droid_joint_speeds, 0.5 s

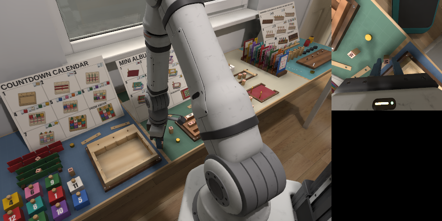R joints 48 40 131 0 9 -53, 314 -285 771, 0 0 -100, -8 100 0, 30. Torso joints 504. Base. Camera 133 238 1416, 21 -73 -65, -97 -26 -3

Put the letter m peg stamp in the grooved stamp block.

[0.00, 0.00, 0.00, 0.00, 0.00, 0.02, 0.94, 0.000, 0.000, 0.000, 0.000]
